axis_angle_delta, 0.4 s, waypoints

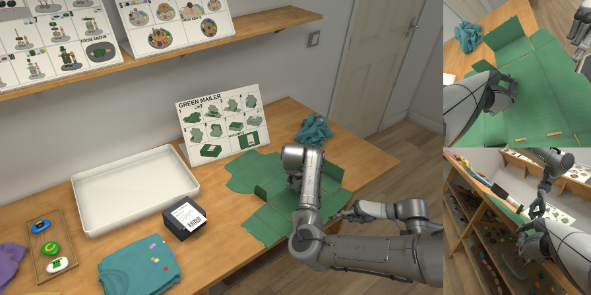R 419 -67 795, 39 18 -90, 82 39 43, 0, tips 27 85 102, 32 113 133, 5 44 70, -11 41 63. L 623 35 857, -9 35 -93, -23 90 36, 0, tips 27 -86 102, 30 -120 130, 5 -43 70, -11 -41 63. Base. Camera 174 795 1780, 59 -52 -62, -67 -74 -2

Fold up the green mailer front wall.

right position: 1.0 -0.1 3.9; rotation: -0.38 0.92 -0.03 8.5; thumb: 0.0 0.0 0.0; index: -0.3 0.9 -0.4; middle: 0.0 0.0 0.0; ring: 0.0 0.0 0.0
left position: -0.1 0.2 -1.0; rotation: 0.97 0.21 0.10 2.7; thumb: 0.0 -0.1 0.0; index: 0.0 -0.6 -0.2; middle: 0.0 0.0 -0.1; ring: 0.0 0.0 0.0
base: 0.0 0.0 0.0
